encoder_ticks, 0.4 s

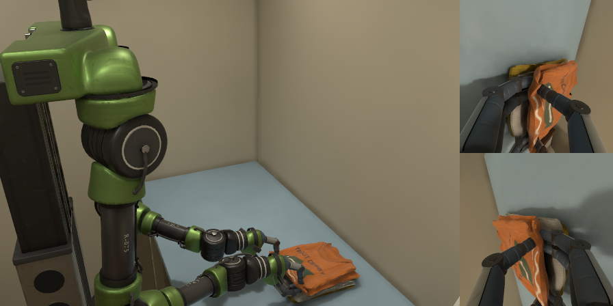R joints -25 -16 97 -101 -24 -77, 525 -105 856, 71 1 -70, -70 -3 -71, 3, tips 0 -8 142, 12 12 145, -12 12 145. L joints -40 -11 92 -93 -41 -82, 515 36 855, 71 2 -70, 70 2 71, 2, tips 0 8 142, 12 -11 145, -12 -11 145. Torso joints 688. Base. Camera 43 -937 1693, 29 87 -39, 94 -33 -3
1760,1861,3146,902,1774,1171,3,0,-8,142,12,12,145,-12,12,145,1593,1918,3097,986,1578,1120,2,0,8,142,12,-11,145,-12,-11,145,688,0,0,2048

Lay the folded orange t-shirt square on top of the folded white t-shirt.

1749,1845,3159,901,1763,1175,0,0,11,132,12,-5,138,-12,-6,137,1581,1908,3106,987,1567,1121,0,0,-12,131,12,7,137,-12,6,138,688,0,0,2048
